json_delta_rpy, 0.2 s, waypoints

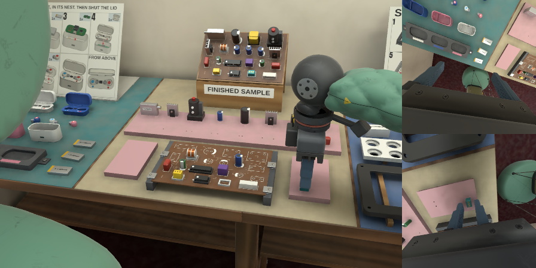R 583 -326 867, 0 0 -100, -99 12 0, 26. L 679 292 1086, 0 0 -100, 0 -100 0, 110. Camera -57 -213 1350, 85 12 -52, 12 -99 -4

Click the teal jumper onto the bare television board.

{"right": {"position": {"x": -0.3, "y": -0.7, "z": -12.2}, "rotation": {"roll": 0.1, "pitch": -0.3, "yaw": -0.3}}, "left": {"position": {"x": 0.1, "y": 0.6, "z": -0.2}}}
